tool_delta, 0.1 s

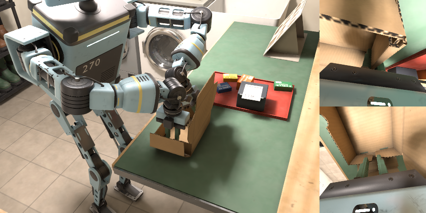R 9 766 851, -4 100 1, 89 4 -45, 25. L 137 809 1032, 50 83 -24, 44 0 90, 10. Base. Camera 1662, -3 59 81, 100 5 0

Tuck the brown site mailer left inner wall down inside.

R499501508501500500501 L510502520501497501499 B500500500
